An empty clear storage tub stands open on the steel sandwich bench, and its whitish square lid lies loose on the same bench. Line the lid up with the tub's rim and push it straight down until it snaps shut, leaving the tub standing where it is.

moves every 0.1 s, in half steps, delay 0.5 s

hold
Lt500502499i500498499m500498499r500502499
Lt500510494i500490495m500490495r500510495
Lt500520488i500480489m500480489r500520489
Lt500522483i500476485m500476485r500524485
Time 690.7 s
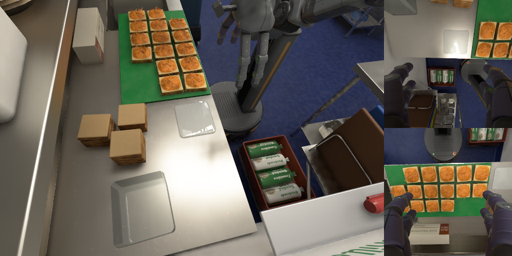C560 R488589473500600500522500403151t522413676i522587676m478587676r478413676e525543573 L539587359500600500478500597151t522588676i522412676m478412676r478588676e636548397

Lt500516487i500481487m500481487r500519487
Lt500509491i500489492m500489492
Lt500503497
hold
Lt500498502i500501501m500501501r500499501
L494504502499500502500i500502501m500502501
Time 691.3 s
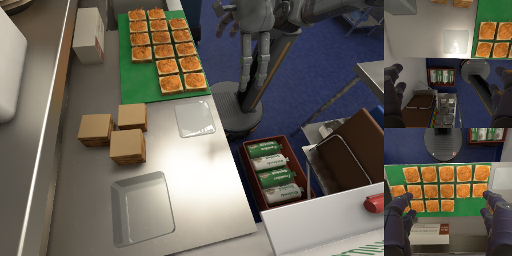C560 R488589473500600500522500403151t522413676i522587676m478587676r478413676e525543573 L539587359500600500478500597151t522611659i522389662m478389662r478611662e636548397

L484514500498500509500
L465530501496500517500
L447548501494500526500
L435564503492500533500
L433574503492500539500e536536487
L435578504490500542500
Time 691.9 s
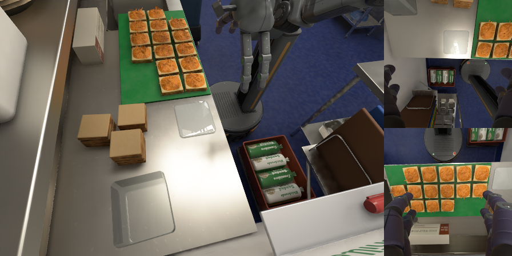C560 R488589473500600500523500403151t522413676i522587676m478587676r478413676e525543573 L538588359498600499478500597151t522613658i522386660m478386660r478614660e637549396

L437582506490500542500
L444588508490500542500
L451594509491500544500e537510515
L463592510490500542500e533508514
L476586510491500535500e527512508
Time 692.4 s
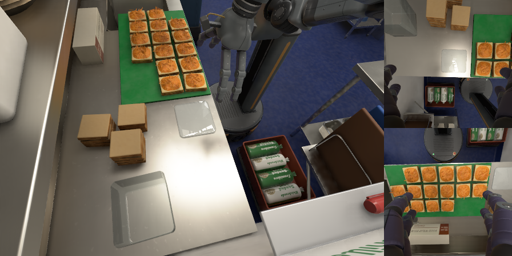C560 R488589473500600500522500403151t522413676i522587676m478587676r478413676e525543573 L521604359471595493477500597151t522613658i522387660m478387660r478614660e644557392

L480578511492500533500e511496510
L488564509494500526500e499482513
L498550509496502517500e503500503
L502544508497502513500e519538485
L502542506498500515500
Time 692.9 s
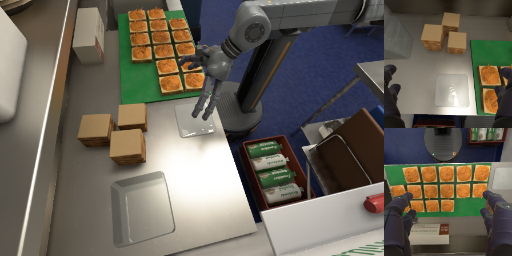C560 R488589473500600500522500403151t522413676i522587676m478587676r478413676e525543573 L506628361438577485477500597151t522613658i522387660m478387660r478614660e652562393

L499544504498500515500
L502546506497500513500
L504550507497500513500
L504552509495500514500e519580487
L506546509496500509500e519566493
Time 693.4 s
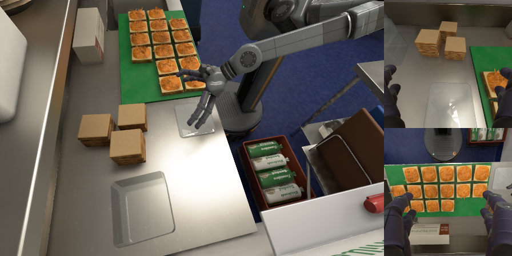C560 R488589474500600500522500403151t522413676i522587676m478587676r478413676e525543573 L504643363425564483477500597151t522613658i522387660m478387660r478614660e655568391

L508538508497500505500e518558497
L505522505499500504500e513540501
L502510501e504516501
Le500502500
hold
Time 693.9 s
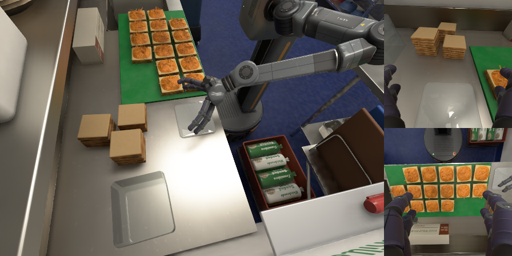C560 R488589473500600500522500403151t522413676i522587676m478587676r478413676e525543573 L504656365418553481477500597151t522613658i522387660m478387660r478614660e662591386

Li500501500m500501500r500500499
L506508500t500496503i500505502m500505502r500495501
L513518503r500495502
L524534506500502500500t500497501i500503502m500503502e520528513
L533552508t500494503i500509505m500509505r500493504e530546519
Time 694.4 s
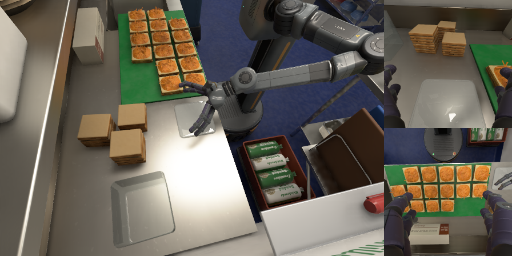C560 R488589473500600500523500403151t522413676i522587676m478587676r478413676e525543573 L505660366416551480477500597151t522613658i522387660m478387660r478614660e663596386

L533556508t500499500i500503502m500503502r500497502
L527550508t500498502i500507503m500507503r500492504
L518538506t500497504i500504503m500504503r500496503
L507524504t500492508i500503503m500503503
L502512501t500491507r500498502
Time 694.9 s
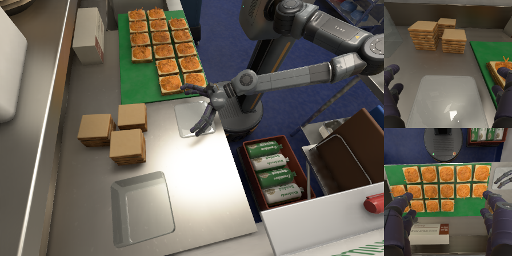C560 R488589473500600500522500403151t522413676i522587676m478587676r478413676e525543573 L509666366416551481478500597151t522608661i522392663m478392663r478608662e668603389

L502508499t500496503i500503503m500498499r500502499
Li500502501m500501501r500501500
Lt500499500i500506503m500508504r500495503
Lt500493503i500512505m500515507r500487506
Lt500489504i500518506m500522508r500480508
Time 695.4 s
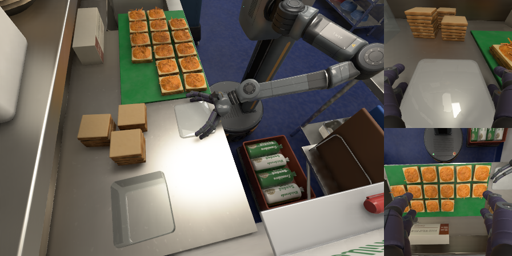C560 R488589473500600500522500403151t522413676i522587676m478587676r478413676e525543573 L514676368416551481478500598151t522601668i522399668m478398667r478602667e671609392

Li500515505m500521508
Lt500491504i500514505m500524510r500477510
Lt500508498i500486496m500503503r500495504
L497502497m500504503
L490490494m500505503r500494504
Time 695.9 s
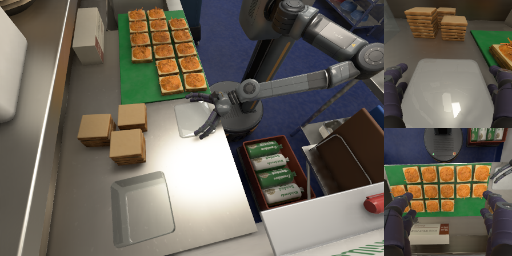C560 R488589474500600500522500403151t522413676i522587676m478587676r478413676e525543573 L514676368416551481478500598151t522594671i522409672m478399668r478601667e671609392

L477464490m500506504r500492505
L465434486m500507504r500491505
L458416482m500508505e470452479
L452408475m500510504r500490504e463458478
L448406466500498500500m500511505r500490504
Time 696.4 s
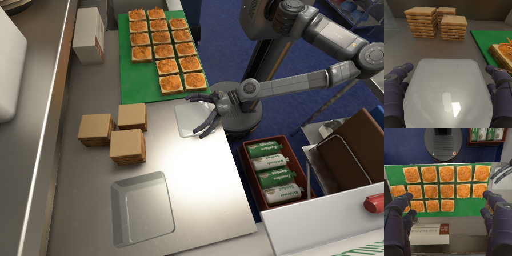C560 R488589474500600500522500403151t522413676i522587676m478587676r478413676e525543573 L514675368416551481478500598151t522595671i522407672m478400669r478601668e670608391

L446408452m500511505r500489504
R500500500 L447410437m500512505
L446416427498498501500r500489505e454482475
L449426416498496501500m500513505r500488505e451504471
L455436404m500513505e447514470
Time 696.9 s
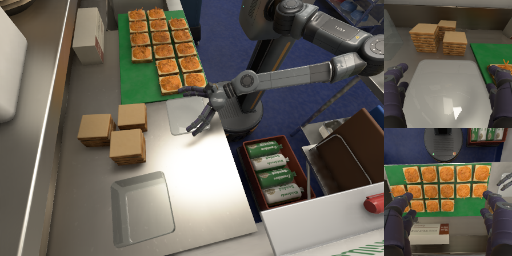C560 R488589474500600500522500403151t522413676i522587676m478587676r478413676e525543573 L503655362416551481478500598151t522597671i522404671m478400669r478600670e661595385

L458450395500496500500m500514506r500486506e447526470
L463462390e443528471
L468474384m500515506r500485506e439536472
L473484381498496501500
L477492378m500516506r500484506
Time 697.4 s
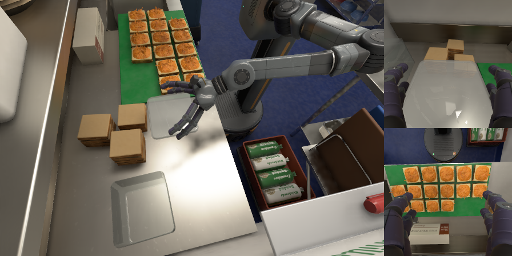C560 R488589474500600500522500403151t522413676i522587676m478587676r478413676e525543573 L488633342417552480477500597151t522597671i522404671m478401669r478600669e648591378

L480498377498496501500m500516507
L483504380m500517507r500483507
L487510386500496500500
L489510393m500518507r500483507
L492512405498496501500r500482507
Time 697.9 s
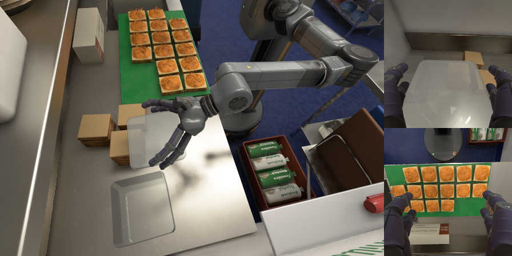C560 R488589473500600500522500403151t522413676i522587676m478587676r478413676e525543573 L479625311417552479475500597151t522597671i522404671m478401669r478599669e630602370

L495510419m500519508
L497506441m500520508r500481508e433498511
L497504466
L502500483m500520508r500480508
Lm500521508r500479508
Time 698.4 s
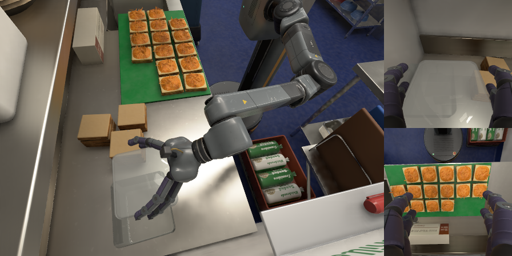C560 R488589473500600500522500403151t522413676i522587676m478587676r478413676e525543573 L475627280417552479475499597151t522597671i522404671m478401669r478599669e604615368

L501496498
Lm500522508r500478508
hold
Lm500523509r500477509
hold
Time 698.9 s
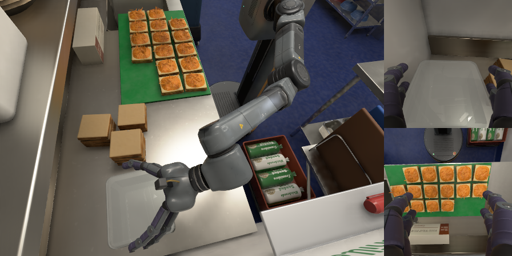C560 R488589473500600500522500403151t522413676i522587676m478587676r478413676e525543573 L474629269417551478474499596151t522597671i522404671m478401670r478599670e593614370

L505504503495500505500m500524509r500476509
L508510506492500510500
L509516504492500508500
L505516503491500506500m500525509r500475509
L501514504
L499512502m500526509r500474509
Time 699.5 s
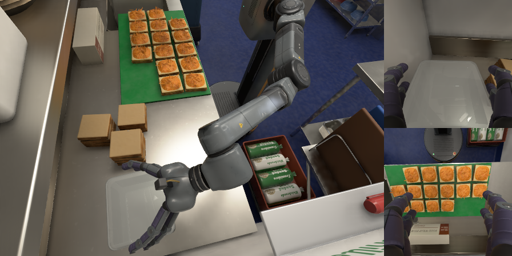C560 R488589473500600500522500403151t522413676i522587676m478587676r478413676e525543573 L474629269417551477473500596151t522597671i522404671m478401670r478599670e595615369

L497506495
L494504491502500499500m500527509r500473509
L496506493505500497500
L497508497507500494500r500472509
L497508497508500492500m500528509
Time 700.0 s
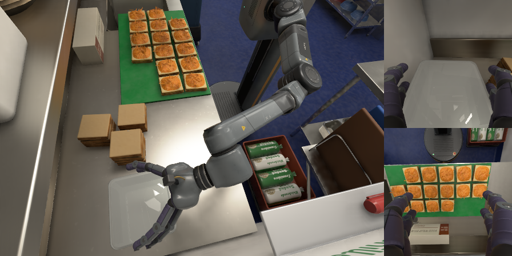C560 R488589473500600500522500403151t522413676i522587676m478587676r478413676e525543573 L476633269414544473473505596151t522597671i522404671m478401670r478599670e603616368

L498508501508500492500
L498508501504500493500m500528509r500473509
hold
Lm500529509r500473509
L500510500
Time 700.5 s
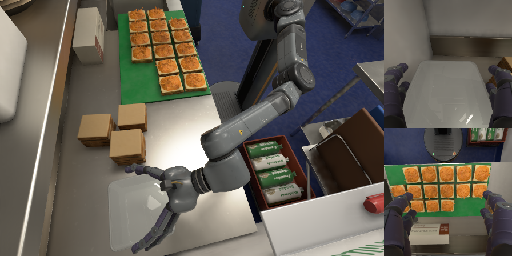C560 R488589473500600500522500403151t522413676i522587676m478587676r478413676e525543573 L475635268416548475473502596151t522597671i522404671m478402670r478598670e595616370

hold
Lm500529509
Lm500530509
L499518498
L501526498
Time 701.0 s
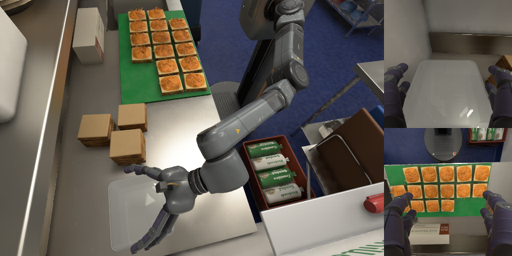C560 R488589474500600500522500403151t522413676i522587676m478587676r478413676e525543573 L474635268418551476473501596151t522596671i522404671m478402670r478597670e593616370

L501536498m500531510
L501548496
L499558496r500472510
L498564494m500533511
L498564494m500535512
L498566494m500537512
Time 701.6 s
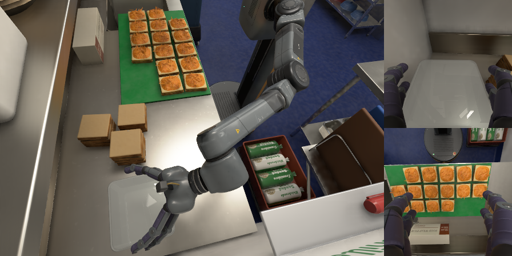C560 R488589474500600500522500403151t522413676i522587676m478587676r478413676e525543573 L474636268417551476473502596151t522596671i522404671m478401670r478597670e593616370

hold
Lm500539513r500470511
Lm500541513
Lm500542513r500469511
Lm500543514
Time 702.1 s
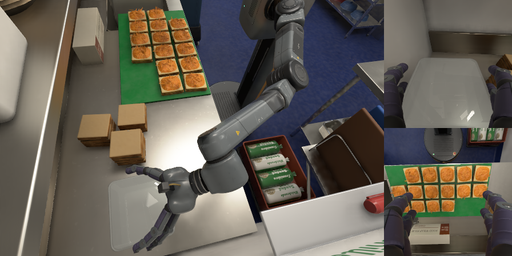C560 R489589475500600499523500403151t522413676i522587676m478587676r478413676e525543573 L475638268417551476473501596151t522597671i522404671m478399668r478598670e592617370

L498552494m500544514
L499538496m500545514r500468511
L499524496m500546514
L499510498m500547514
L500502500m500547513r500467511
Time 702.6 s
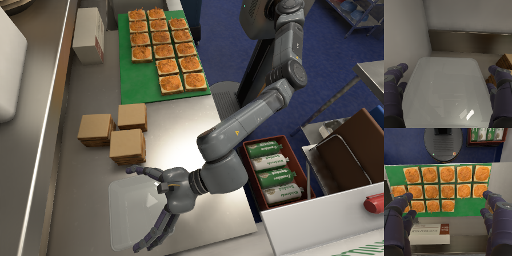C560 R489589475500600499522500403151t522413676i522587676m478587676r478413676e525543573 L475638268418552477473500596151t522597671i522404671m478398668r478598670e591617370

L498496501r500465512
L498490501m500546512r500464512
L501488502m500546512r500463512
L501492502r500461512
Lr500460512
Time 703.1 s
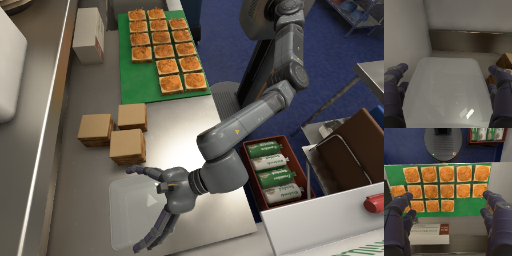C560 R488589473500600500523500403151t522413676i522587676m478587676r478413676e525543573 L475637268418553477473501596151t522597671i522404671m478401670r478600669e593617370

Lm500531506r500465509
Lm500529506
Lm500527506r500466509
Lm500524506
L496508499m500522505
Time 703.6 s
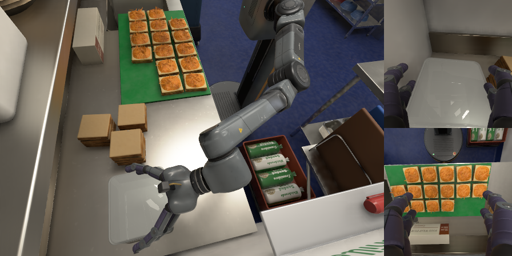C560 R488589474500600500522500403151t522413676i522587676m478587676r478413676e525543573 L475634268417552477473499596151t522597671i522404671m478415675r478595672e593616370

Lm500520505
Lm500518505r500468509
Lm500517504r500468508
Lm500515504r500469508
Lm500514504r500470508
L497508497496498499500m500513504
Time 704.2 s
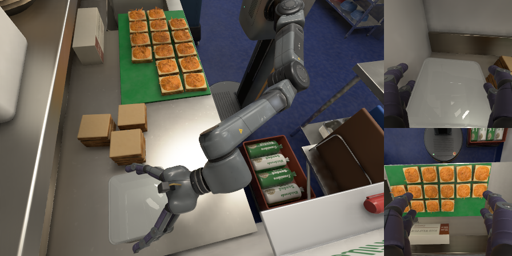C560 R488589474500600500522500403151t522413676i522587676m478587676r478413676e525543573 L475634268417552478473499596151t522596671i522404671m478414675r478595672e593616370

Lm500512504r500473507
Lm500511504r500474507
Lm500510503r500475507
Lm500509503r500477507
Lt500509493i500491493m500498496r500488501
Lt500517486i500482488m500485491r500503497
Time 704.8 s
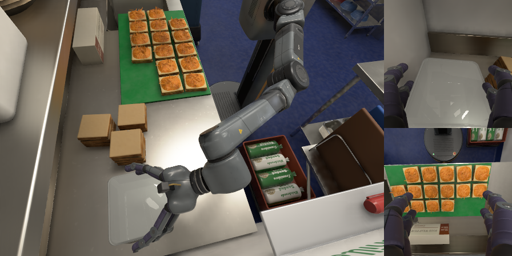C560 R488589474500600500522500403151t522413676i522587676m478587676r478413676e525543573 L475634269417551479474498596151t522596671i522404671m478410673r478592673e593616370

L499506496t500517486i500482488m500480488r500511494
Lt500509492i500488493m500480489r500517493
Lt500503497r500518491
Lm500494497r500515491
Lr500513492
Lr500510493
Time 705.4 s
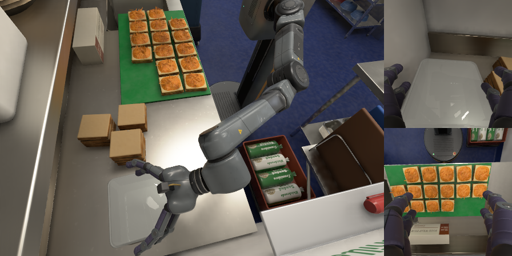C560 R488589474500600500522500403151t522413676i522587676m478587676r478413676e525543573 L475634268417551478473498596151t522612659i522389661m478396665r478593670e593616370

L500498500r500505497
L502494499r500501499
L502492501
L502492501
Lr500501500
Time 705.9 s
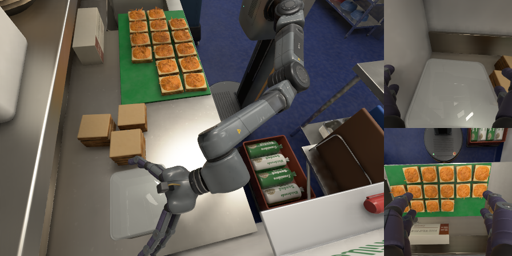C560 R488589473500600500523500403151t522413676i522587676m478587676r478413676e525543573 L475635268417552477473500596151t522615656i522384659m478384658r478616659e594616370

L502496499
hold
hold
L501498502
hold
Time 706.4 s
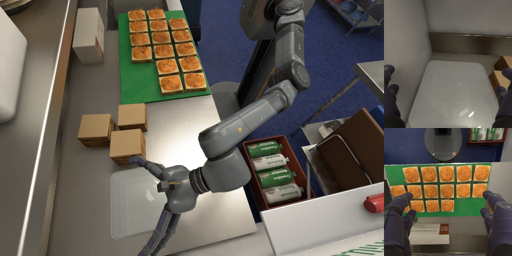C560 R488589473500600500522500403151t522413676i522587676m478587676r478413676e525543573 L475634268418552477473500596151t522615656i522384659m478384658r478616659e594616370

hold
L499494504t500498502i500502501m500502501r500497501
L498490509t500490509i500512506m500512506r500488506
L496488516t500488510i500513507m500513507r500487507
L495490520t500489509i500512508m500512508r500488507
L495492520t500490508i500511508m500512508r500490507
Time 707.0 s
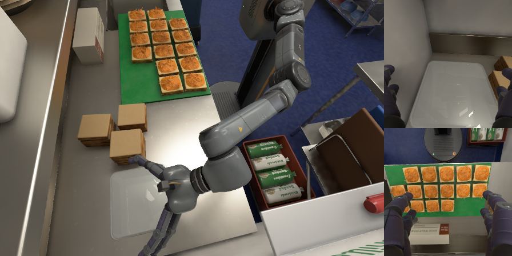C560 R488589473500600500522500403151t522413676i522587676m478587676r478413676e525543573 L475633268418551477473500596151t522615656i522384659m478384658r478617659e594616370

L496496516t500491506i500513508m500513508r500487508
L497500511t500491506i500514508m500513508r500488508
Lt500491506i500513506m500511506r500488506
Lt500492504i500511503m500511503r500489503
Lt500492502m500511501r500489501
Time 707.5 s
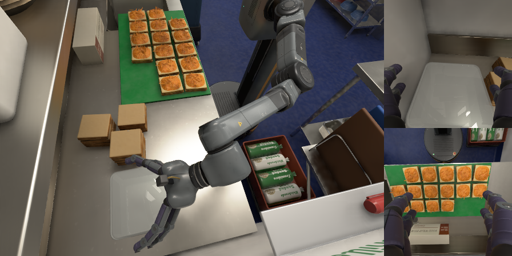C560 R488589473500600500522500403151t522413676i522587676m478587676r478413676e525543573 L474631272418552476473500596151t522602667i522397667m478397666r478602666e598616369

Lt500492500i500505500m500505500r500494500
Lt500494500i500503500m500503500r500497500
Lt500501501i500507501m500506501r500494501
Lt500493503i500519503m500519503r500481503
L500500500t500498501i500503501m500503501r500496501
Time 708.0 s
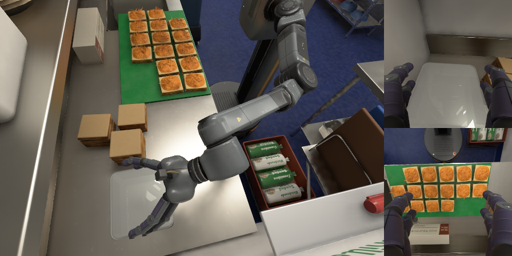C560 R488589473500600500522500403151t522413676i522587676m478587676r478413676e525543573 L474631273418552477473500596151t522587676i522417676m478416676r478584676e599616369

L500504500t500489501i500512502m500511502r500489502
L500510500t500501498i500490498m500490498r500511498
L502514499m500491498
L503512497
L504510491m500494498
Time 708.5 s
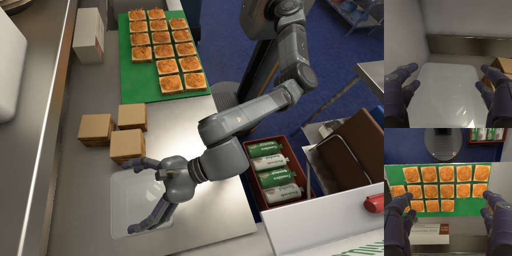C560 R488589473500600500522500403151t522413676i522587676m478587676r478413676e525543573 L474631273418552477473500596129t522579678i522431678m478431678r478569678e599616369

L504510483m500494498r500503499
L505510478
L503510481m500495499
L504512484m500495499
L503514489m500494499
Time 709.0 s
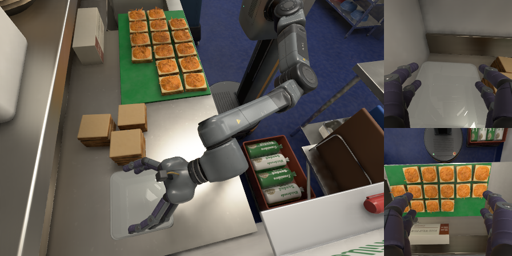C560 R488589474500600500522500403151t522413676i522587676m478587676r478413676e525543573 L474633273417551477473500596137t522578676i522423677m478425677r478578676e599616369

L502524491r500499501
L500534492r500498501
L499548490r500497501e496502501
L497562490
L497572488m500495499
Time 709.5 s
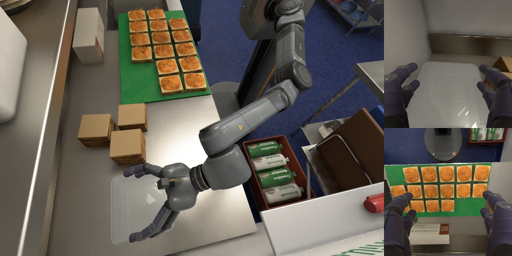C560 R488589474500600500522500403151t522413676i522587676m478587676r478413676e525543573 L475633269417551477473500596138t522579676i522422676m478422676r478581675e595616370

L496578486m500495499r500496502
L496582485
L496584485
L494586485
Lr500496502
